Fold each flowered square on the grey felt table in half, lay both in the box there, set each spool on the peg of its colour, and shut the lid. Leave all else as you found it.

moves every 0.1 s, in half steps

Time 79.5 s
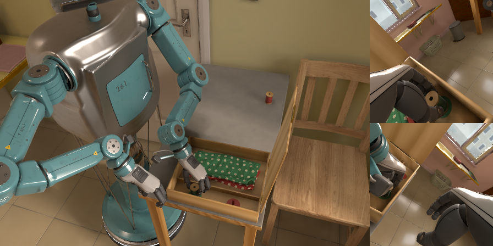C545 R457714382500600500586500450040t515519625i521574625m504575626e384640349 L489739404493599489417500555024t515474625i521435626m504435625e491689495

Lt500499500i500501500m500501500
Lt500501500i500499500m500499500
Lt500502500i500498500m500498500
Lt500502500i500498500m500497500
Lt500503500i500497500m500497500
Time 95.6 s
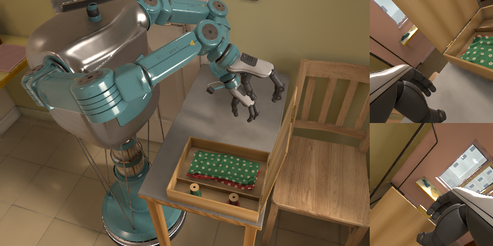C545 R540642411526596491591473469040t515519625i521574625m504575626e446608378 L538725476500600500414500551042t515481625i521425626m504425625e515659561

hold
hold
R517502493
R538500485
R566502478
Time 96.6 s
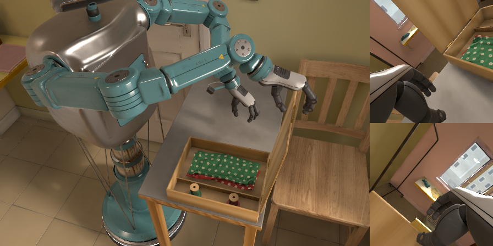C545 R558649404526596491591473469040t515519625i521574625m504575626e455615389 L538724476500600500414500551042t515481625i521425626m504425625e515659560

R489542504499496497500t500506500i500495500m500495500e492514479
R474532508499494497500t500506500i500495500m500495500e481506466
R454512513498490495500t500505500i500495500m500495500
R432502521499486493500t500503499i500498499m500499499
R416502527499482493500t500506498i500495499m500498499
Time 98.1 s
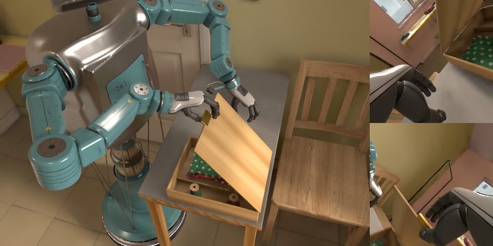C545 R500672424550586507586450512025t515527624i521567626m504567625e420631354 L538725476500600500414500551042t515481625i521425626m504425625e515659560

R428570521502478490500e442570481
R433574519502480490500e440572487
R439580517502480490500e437574492
R444582515502480490500e433570497
R448584515503478488500e432566503
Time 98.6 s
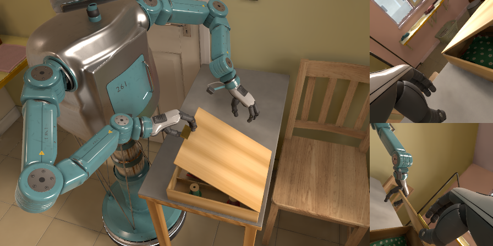C545 R484692429556581519577441526025t515527624i521566626m504566625e404651351 L538724476500600500414500551042t515481625i521425626m504425625e515659560

R456588514505478489500e436562509
R462594511504480491500e441560516
R468594507504480491500t500501501e448560522
R473592505505480489500
R480588504504482491500
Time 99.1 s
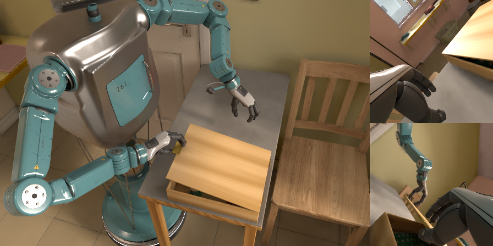C545 R475717432558575533565433536025t515527625i521566626m504566625e389667356 L538725476500600500414500551042t515481625i521425626m504425625e515659560

R486582502503484493500e492538521
R490564502503486495500
R495544502502490496500t499501499
R497532501502492496500t499502499
R497526501502494496500
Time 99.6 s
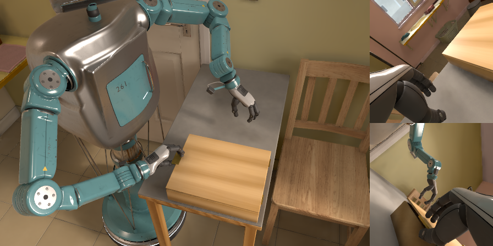C545 R473731433557571540558430541024t515528625i521566626m504566625e391673359 L538724476500600500414500551042t515481625i521425626m504425625e515659560

R500520500501496498500
R500514500500496500500
R500508500t500499500
hold
hold
R492500498t500498500i500501500m499500500
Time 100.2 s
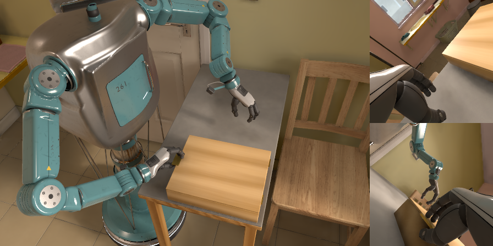C545 R472733433557571542557429542025t515527624i521567626m504567626e394674360 L538724476500600500414500551042t515481625i521425626m504425625e515659560

R482498496t500497500i500502500m500502500
R469490492t500492500i500508499m500508499
R461478488499500502500t501488500i500513500m500513500
R463456489497500505500t501485500i500515500m500515500
R475438492494500508500m500510500
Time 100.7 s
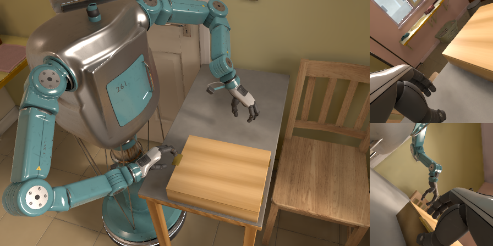C545 R465728430556572541558431543049t515515625i521579626m504579625e386668357 L538724476500600500414500551042t515481625i521425626m504425625e515659560

R486432496493500510500t500494500
R494432499493500510500
R497438501494500508500
R496450503495500506500
R497466501496500505500
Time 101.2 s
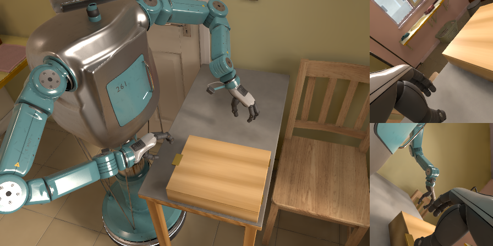C545 R462712430550579536564439547060t515509625i521584625m504584625e377660354 L538724476500600500414500551042t515481625i521425626m504425625e515659560

R500482500
hold
hold
hold
hold
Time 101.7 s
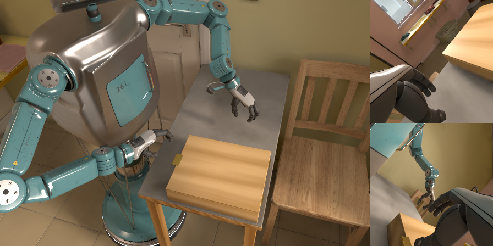C545 R462710430549580535564440547060t515509625i521584625m504584625e377658353 L538724476500600500414500551042t515481625i521425626m504425625e515659560

hold
hold
hold
hold
hold
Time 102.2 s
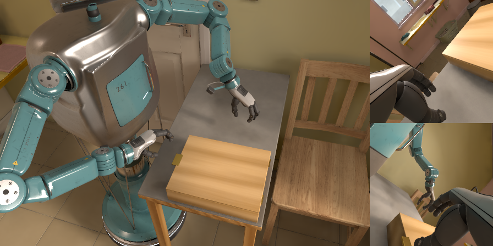C545 R462710430549580535564440547060t515509625i521584625m504584625e377658353 L538724476500600500414500551042t515481625i521425626m504425625e515659560

done
